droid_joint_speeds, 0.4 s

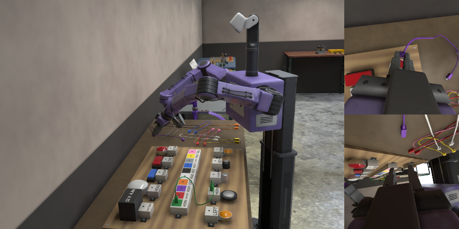R joints 145 77 10 106 -9 -87 92, 366 -307 112, -28 70 -66, -92 -38 -1, 32. L joints 109 -1 60 86 -90 -45 71, 538 -153 133, 45 -38 -81, -64 -76 0, 12. Torso joints 746. Base. Camera 746 1534 749, -17 -94 -29, -98 19 -4

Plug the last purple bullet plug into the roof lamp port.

[-0.99, -0.22, 0.30, -0.36, 0.46, 0.30, -0.78, 0.66, 0.00, 0.00, 0.00, 0.00, 0.00, 0.00, 0.00, 1.00, 0.001, 0.000, 0.000, 0.000]
